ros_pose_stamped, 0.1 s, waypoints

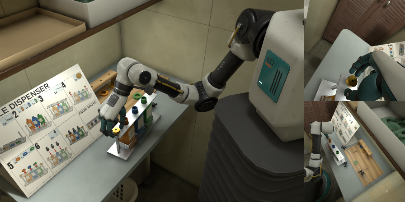R 448 -229 139, 0 -1 -100, 82 58 -1, 34, tips 15 22 125, 24 71 126, 6 71 126, -10 40 66, -22 39 59. Base. Camera 496 440 808, -20 -75 -63, -97 26 0
pose: {position: {x: 0.4482, y: -0.2285, z: 0.1392}, orientation: {x: -0.459, y: -0.889, z: 0.004, w: 0.000}}
gripper: {position: 0.0340}
thumb: {thumb_x: 0.0153, thumb_y: 0.0219, thumb_z: 0.1248}
index: {index_x: 0.0239, index_y: 0.0707, index_z: 0.1256}
middle: {middle_x: 0.0062, middle_y: 0.0713, middle_z: 0.1255}
ring: {ring_x: -0.0098, ring_y: 0.0404, ring_z: 0.0658}
little: {little_x: -0.0215, little_y: 0.0391, little_z: 0.0591}
base: {forward: 0.0000, left: 0.0000, turn_left: 0.000}

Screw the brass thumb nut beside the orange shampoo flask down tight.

pose: {position: {x: 0.4490, y: -0.2279, z: 0.1400}, orientation: {x: -0.372, y: -0.928, z: 0.004, w: 0.000}}
gripper: {position: 0.0328}
thumb: {thumb_x: 0.0152, thumb_y: 0.0231, thumb_z: 0.1249}
index: {index_x: 0.0233, index_y: 0.0710, index_z: 0.1257}
middle: {middle_x: 0.0062, middle_y: 0.0712, middle_z: 0.1260}
ring: {ring_x: -0.0099, ring_y: 0.0404, ring_z: 0.0657}
little: {little_x: -0.0213, little_y: 0.0391, little_z: 0.0592}
base: {forward: -0.0004, left: 0.0005, turn_left: 0.000}
